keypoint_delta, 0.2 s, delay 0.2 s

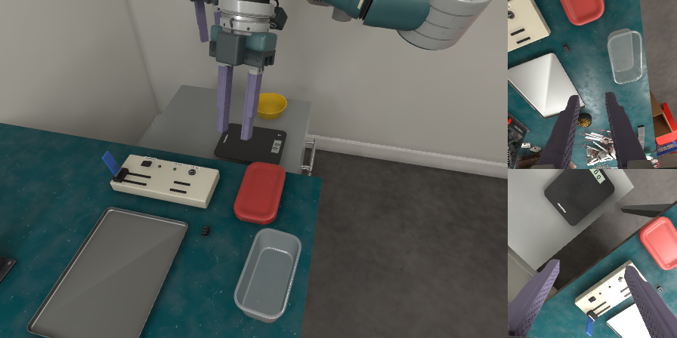R -95 329 664, 0 100 0, 52 0 -86, 80. L -34 313 367, -14 94 -31, 88 -3 -48, 31. Camera 600, -1 74 67, 100 2 0

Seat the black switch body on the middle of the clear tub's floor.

R499499502500501501499501501 L432509510498495487493492477
